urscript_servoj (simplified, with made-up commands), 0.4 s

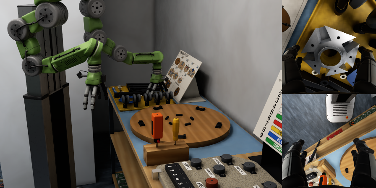R joints -5 -66 70 110 119 149 34, 266 -180 231, 0 0 -100, 0 100 0, 126, tips 18 -74 147, 18 74 147, -18 74 147, -18 -74 147. L joints 54 3 39 42 31 -100 44, 343 559 34, 0 0 -100, -38 -92 0, 126, tips 18 84 141, 18 -83 141, -18 -83 141, -18 83 141. Torso joints 842. Base. Camera 966 -1565 782, -31 90 -32, 95 32 -1
right: servoj([-0.0890, -1.1603, 1.2182, 1.9186, 2.0704, 2.6083, 0.5887])
right: rq_move(0)
right: set_thumb([0.018, -0.074, 0.147])
right: set_index([0.018, 0.074, 0.147])
right: set_middle([-0.018, 0.074, 0.147])
right: set_ring([-0.018, -0.074, 0.147])
left: servoj([0.9426, 0.0481, 0.6751, 0.7297, 0.5397, -1.7444, 0.7746])
left: rq_move(0)
left: set_thumb([0.018, 0.084, 0.141])
left: set_index([0.018, -0.083, 0.141])
left: set_middle([-0.018, -0.083, 0.141])
left: set_ring([-0.018, 0.083, 0.141])
set_torso([0.842])
set_base([0.000, 0.000, 0.0000])

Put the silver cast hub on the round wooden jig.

left: servoj([0.9441, 0.0397, 0.6823, 0.7361, 0.5422, -1.7498, 0.7756])
left: set_thumb([0.018, 0.083, 0.141])
left: set_index([0.018, -0.084, 0.141])
left: set_middle([-0.018, -0.084, 0.141])
left: set_ring([-0.018, 0.084, 0.141])
